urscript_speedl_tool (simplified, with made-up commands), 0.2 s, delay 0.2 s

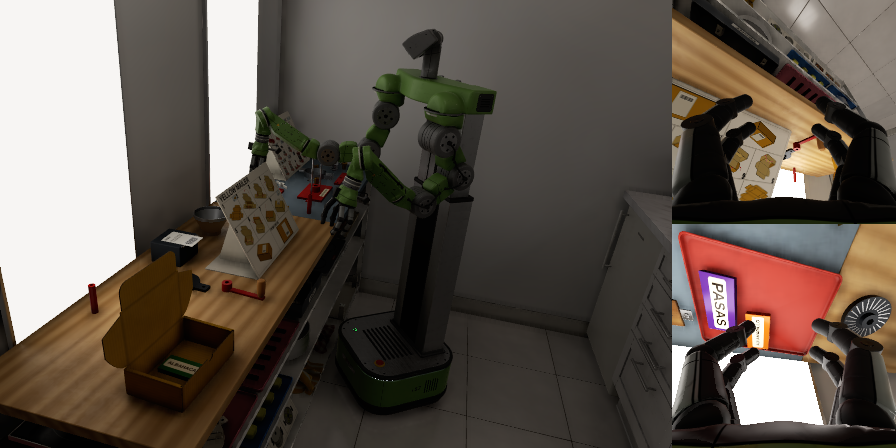R -292 720 2124, -12 99 -2, -1 -2 -100, 62, tips 18 -39 147, 18 39 147, -18 39 147, -18 -39 147. L 48 696 1560, -31 94 -13, 39 0 -92, 70, tips 19 43 147, 18 -43 146, -18 -43 147, -18 43 146. Base. Camera 848, 3 40 92, 100 -8 0

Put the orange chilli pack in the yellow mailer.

right: speedl(in_tool([-0.079, -0.068, 0.149, 0.04, 0.12, 0.26]), a=5)
right: rq_move(128)
right: set_thumb([0.000, 0.000, 0.000])
right: set_index([0.000, 0.000, 0.000])
right: set_middle([0.000, 0.000, 0.000])
right: set_ring([0.000, 0.000, 0.000])
left: speedl(in_tool([0.000, -0.002, 0.000, 0.00, 0.00, 0.00]), a=5)
left: rq_move(113)
left: set_thumb([0.000, 0.000, 0.000])
left: set_index([0.000, 0.000, 0.000])
left: set_middle([0.000, 0.000, 0.000])
left: set_ring([0.000, 0.000, 0.000])
set_base([0.000, 0.000, 0.00])
